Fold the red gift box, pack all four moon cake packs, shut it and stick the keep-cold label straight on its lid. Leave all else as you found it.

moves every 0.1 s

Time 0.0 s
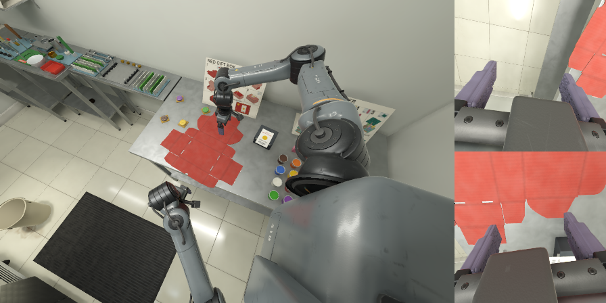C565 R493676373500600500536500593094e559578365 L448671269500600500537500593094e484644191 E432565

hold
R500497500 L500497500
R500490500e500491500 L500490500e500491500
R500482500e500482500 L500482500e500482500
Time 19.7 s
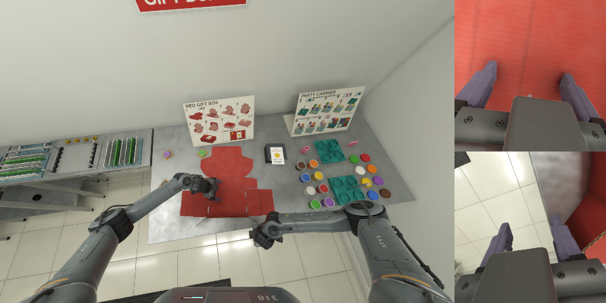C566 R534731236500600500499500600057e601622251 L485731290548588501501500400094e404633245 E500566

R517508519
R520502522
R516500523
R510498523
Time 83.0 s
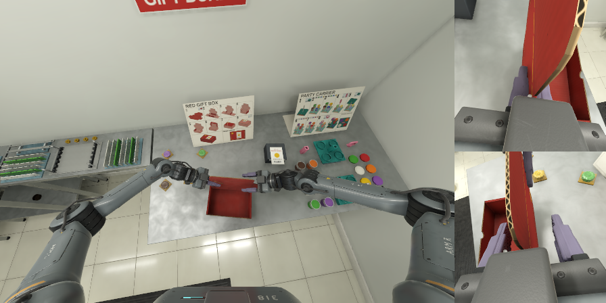C566 R515683292416553506507500600061e621594255 L487692293583553486484499401010e387620249 E500566

hold
hold
R509494500
R526485499e516481489
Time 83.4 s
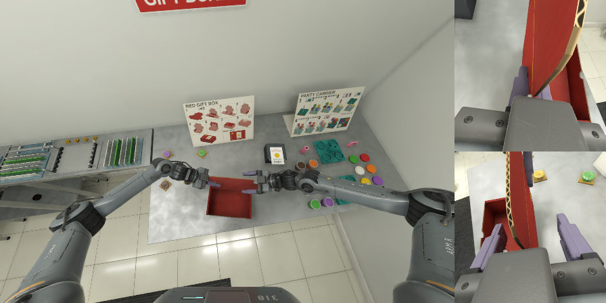C566 R516682292415553506507500600075e622593254 L486692293583553486484499401010e388620249 E500566

R540479498500499500500
R546479499500498500500
R543486506500498500500
R538495519500498500500
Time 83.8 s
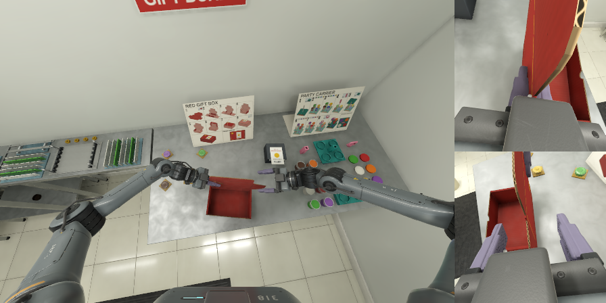C566 R535674292416553505505499600075e631583246 L487692293583553486484499401010e387620249 E500566

R528506531500498500500
R516519536500497500500
R504533529
R495544513500498500500
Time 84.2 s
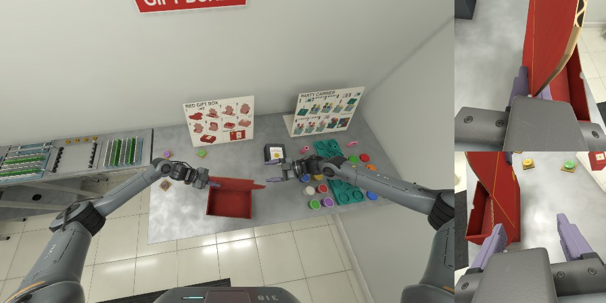C566 R543682306415553502502499600075e625587253 L487692293583553486484499401010e387621249 E500566

R491538496
R492519485e496508501
R495504479
R495500475
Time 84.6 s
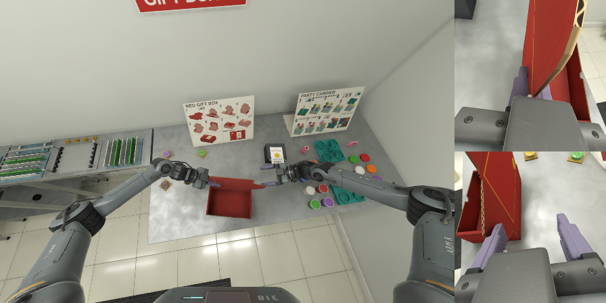C566 R540691301415553501500499600075e622593255 L486692293583553486484499401010e387620249 E500566

R490500473
R484500475
R478500480
R474500486
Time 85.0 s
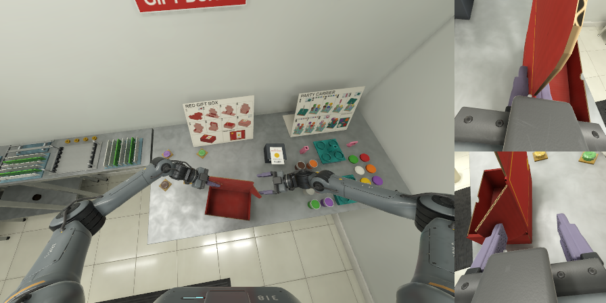C566 R534691291416554501501499600075e624593251 L486692292583553485483499401010e388620249 E500566

R472500492
R472500498
R474499504
R477499508
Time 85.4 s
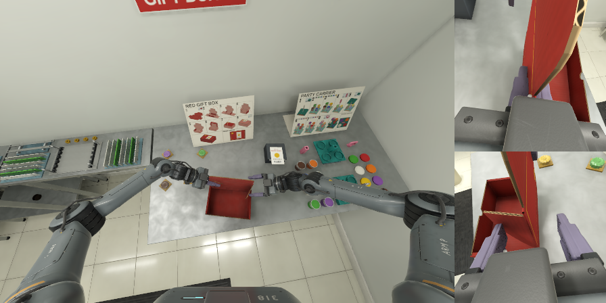C566 R523691290415553500500500600075e620596254 L486692293583553486484499401010e387620249 E500566

R481500511500500500460e488504512
R485500512500500500460e488503512
R490500509500501500460e493501507
R495500501
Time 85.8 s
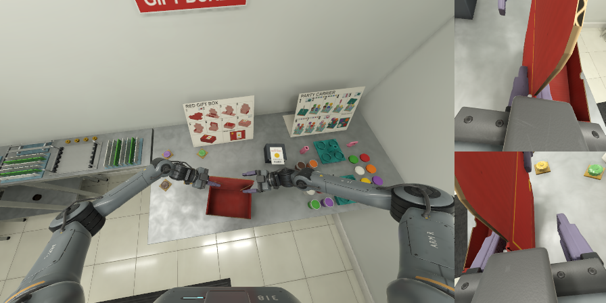C566 R516692294415553500500500600069e616598259 L486692293584553487485499401010e387620249 E500566

R497500496500500500460
R497500494500500500465
R496500495
R496501495
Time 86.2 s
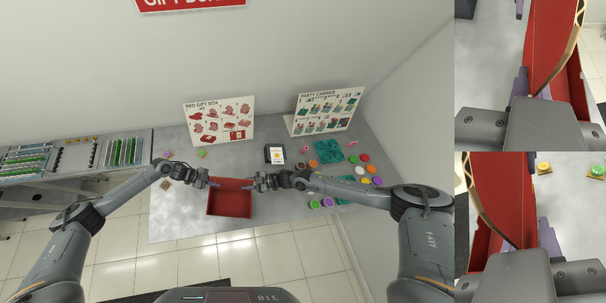C566 R515692291415553500500500600020e616598258 L486692293584553487485499401010e387620249 E500566

R497500496
R499500498
hold
hold
hold
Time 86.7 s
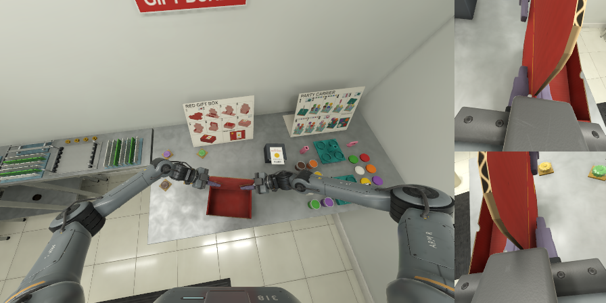C566 R514692291415553500500500600019e616598258 L486692293584553487485499401010e387621249 E500566

B504500500
B517499501
B532497501
B541496500
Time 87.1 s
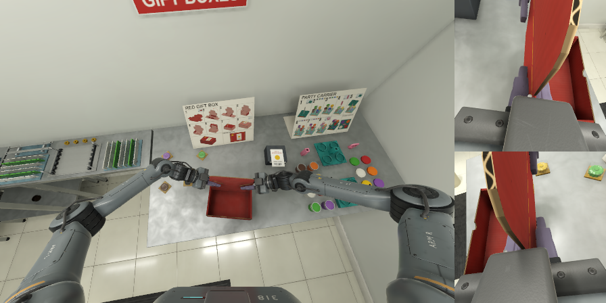C566 R514692290415553500500500600019e616598258 L486692292584553486485499401010e387620249 E500566

B541497500
B531498500
B514499500
hold
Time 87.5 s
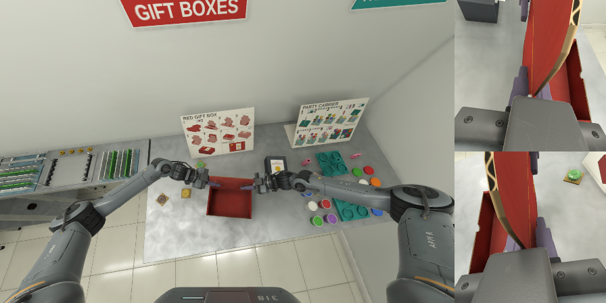C566 R514691291415553500500499600019e616598258 L486692294584553487485500401010e387621248 E500566

hold
hold
hold
hold
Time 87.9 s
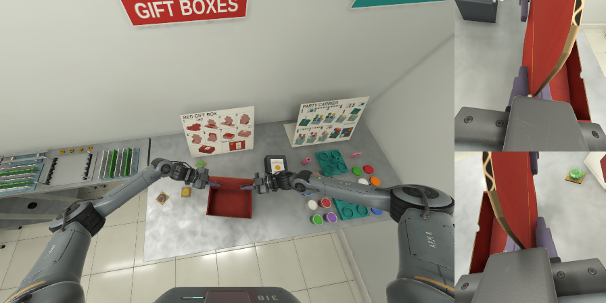C566 R514692291415553500500500600019e616598258 L486692293584553487485499401010e387621249 E500566

L500500500500500500530
R500500500
hold
hold
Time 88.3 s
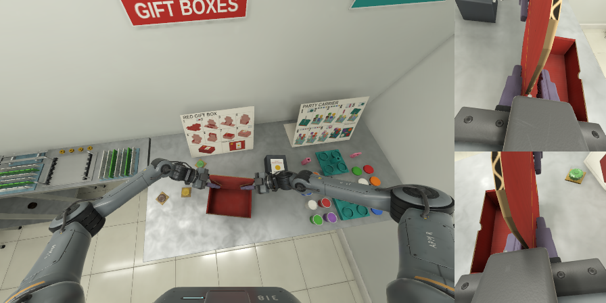C566 R514692291415553500500500600020e616598258 L486692293584553487485499401033e387621249 E500566

hold
hold
hold
hold
L498500500
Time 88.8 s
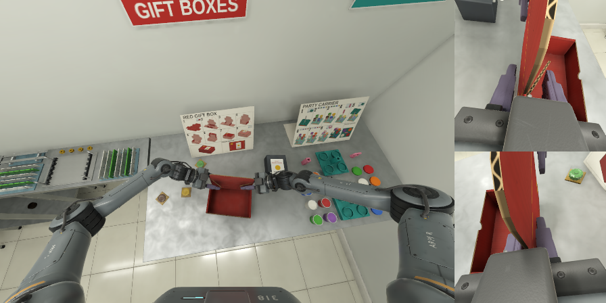C566 R514692291415553501500500600020e616598258 L486692293584553487485499401040e387620249 E500566

L483500498
L464500496
L451498495
L449496494
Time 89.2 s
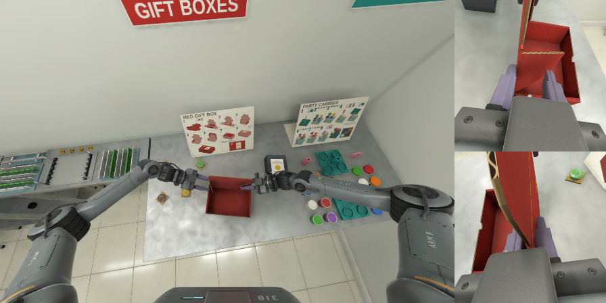C566 R514692290415553500500500600020e616598258 L470691291584553487485499401040e380617245 E500566

L456497493
L463501493499499500500
L468505498497489501500
L468508504494478503500
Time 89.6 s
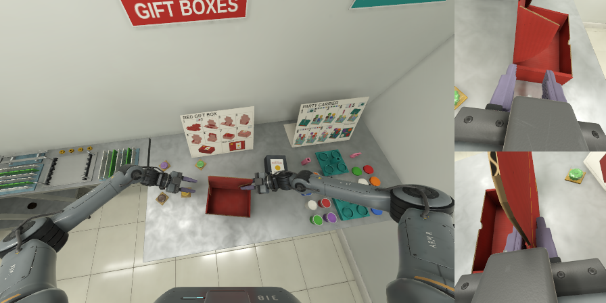C566 R514692291415553500500500600020e616598258 L454692289584554495497496400040e371611237 E500566

L469511509492472505500
L471512515492470505540
L473513518492469504540
L474513519492468504540
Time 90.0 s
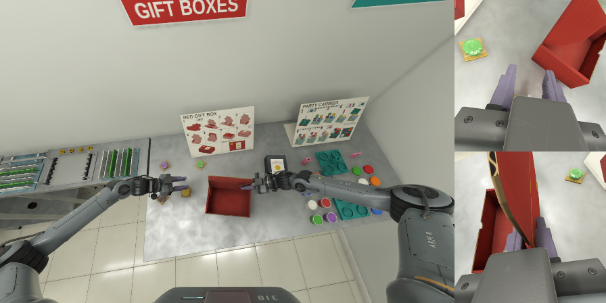C566 R514692291415553500500500600020e616598258 L441698296575561524541485410040e365610224 E500566

L474514519492468505540
L474514519492468505540
L474513520492469505526e500503490
L475513519491469505500e503505494
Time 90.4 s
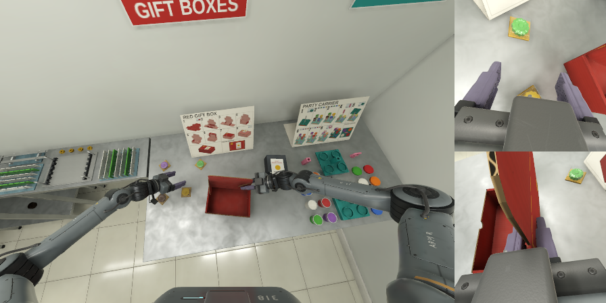C566 R514692291415553500500500600020e616598258 L429704304553571547579480442082e364611217 E500566

L474514520491468505500e506509496
L475514519492468505500
L474513519492469505500
L474514518491469505500
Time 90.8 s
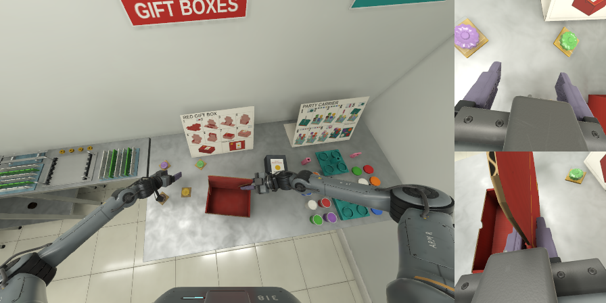C566 R514692290415553500500500600020e616598258 L419709312526579555596480482082e368616216 E500566

L474514519491469506500
L475513519492469506500
L475513519492469505500
L475513520491469505500
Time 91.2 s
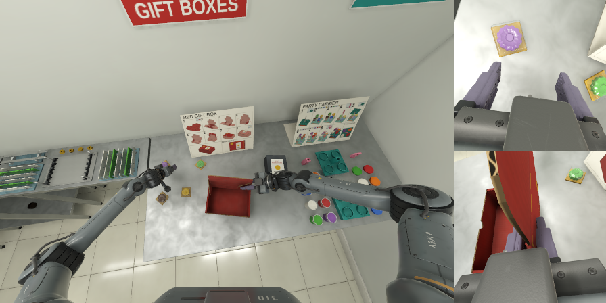C566 R514692291415553500500500600020e616598258 L406716321491588547592490537082e377625221 E500566

L474513520491469505500
L476513518492471505500
L486508510494481504500
L496503504
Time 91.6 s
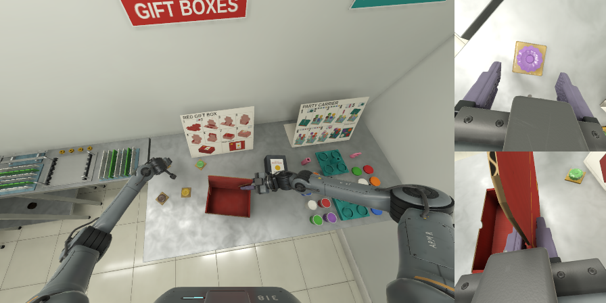C566 R514692291416553500500500600020e616598258 L398720327472591531574500567082e390632232 E500566

hold
L500500500
hold
hold
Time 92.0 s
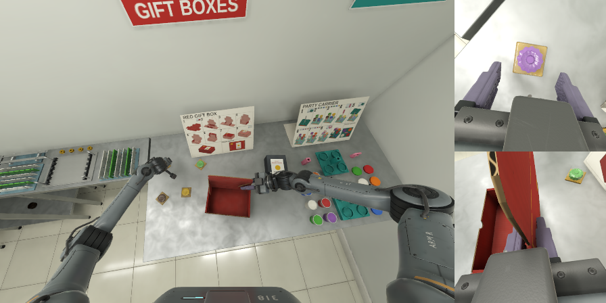C566 R514692291415553500500500600020e616598258 L398720327472591531575500567082e391632232 E500566

L495517507500499500500
L490531514500499500471
L492527513
L495516507
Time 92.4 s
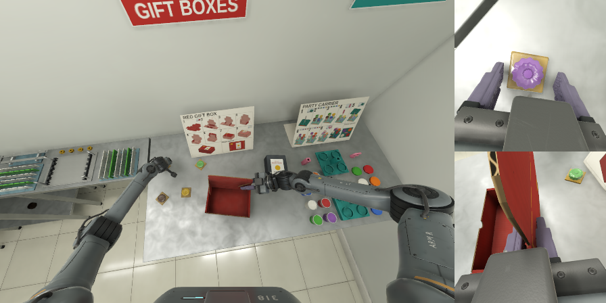C566 R514692291415553501500500600020e616598258 L394730331471591531574500567068e396632239 E500566

L497507502
hold
hold
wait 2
L513481488500500495500e484499483
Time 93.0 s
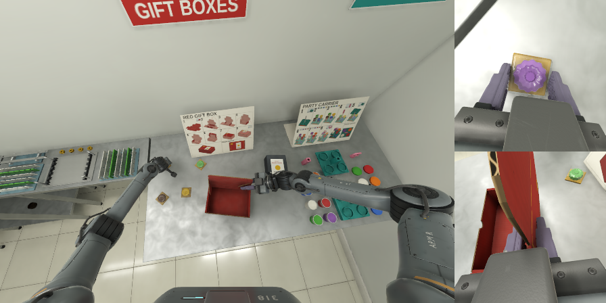C566 R514692291415553500500500600020e616598258 L395730331472591531574500567057e397632240 E500566

L526460477499500491500e475500466
L530453472499501490500e481503463
L534458471500504490500
L539469466500509491500
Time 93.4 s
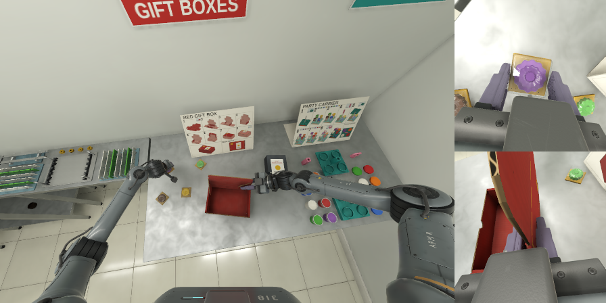C566 R514692291415553500500500600020e616598258 L409711318487594532576489564057e389633225 E500566

L543481462501513492500
L546490460502515492500
L547495458503516493500e487494470
L548497458504517496500
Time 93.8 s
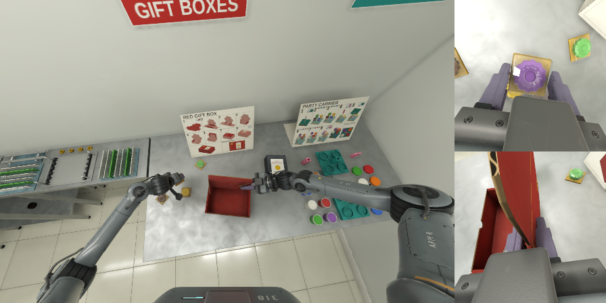C566 R514692291415553500500500600020e616598258 L429707300504593536587479544057e385633210 E500566

L547497458504516498500
L547497458504516499500
L547497459504516499500
L549497462504516499500
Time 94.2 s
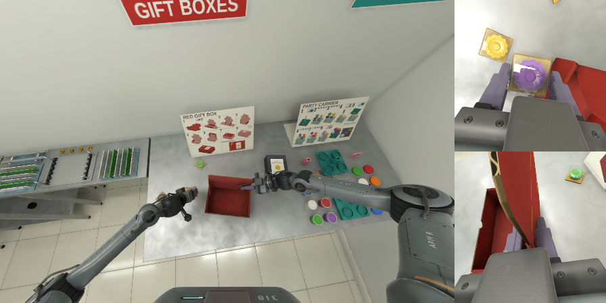C566 R514692291415553500500500600020e616598258 L450706282515591539595476520057e381630201 E500566

L552497465505516499500
L556498474505516499500e510508503
L558499483504515500500e520515511
L561499492503511502500e532522517
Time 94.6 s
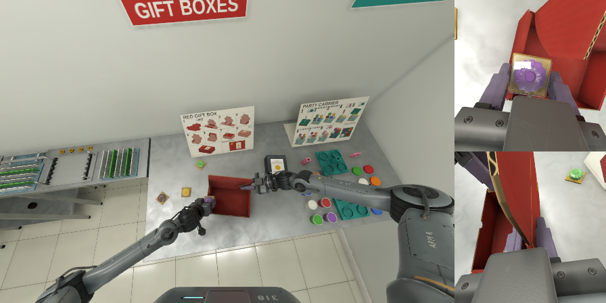C566 R514692291415553500500500600020e616598258 L475705272524588540597475497057e386634202 E500566

L563500494502507505500e541525526
L563500496502504507500e547523539
L561503499501501508500e553519547
L552516507501500508500
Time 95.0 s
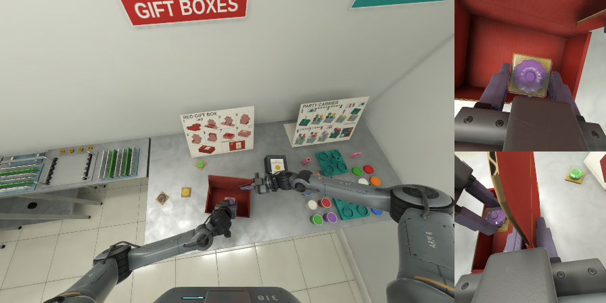C566 R514692291415553500500500600020e616598258 L502707271517590541599485491057e406643218 E500566

L541530516501500509500
L523542524500500510500
L507547527500500509500
L499538519500500505500
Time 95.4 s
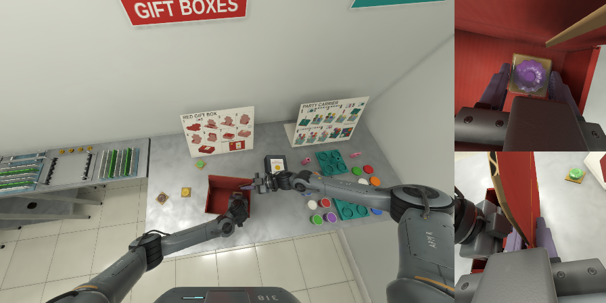C566 R514692291416553500500500600020e616598258 L511725282504591542600500491057e429646226 E500566

L498523508500500501515
L499513502
L499507500
hold
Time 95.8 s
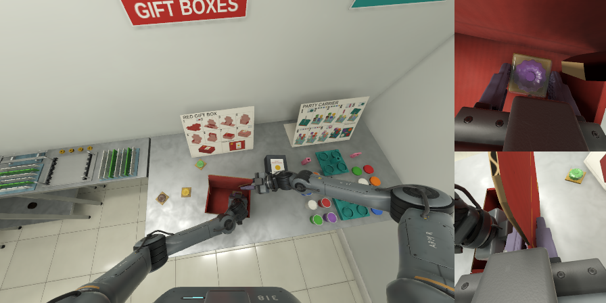C566 R514692291415553500500500600020e616598258 L510730283504591542600500491064e433647226 E500566

hold
hold
L500500500
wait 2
L500486498
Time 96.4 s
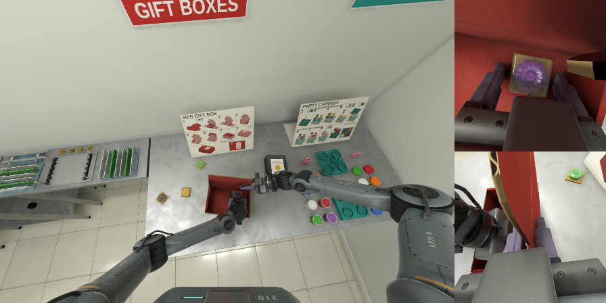C566 R514692291415553500500500600020e616598258 L510730283504591542600500491072e433647226 E500566

L499470493500500499500
L497459483500500495500e471497499
L493455473499500490500e460497491
L478460474499500488500
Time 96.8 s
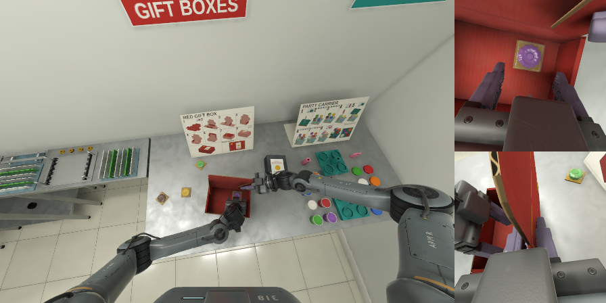C566 R514692291415553501500500600020e616598258 L509714276511590542599492491072e420646224 E500566

L461470481499500488510
L448483492499500489500
L441494500499501491500e447480454
L438499503501504495500e448473471
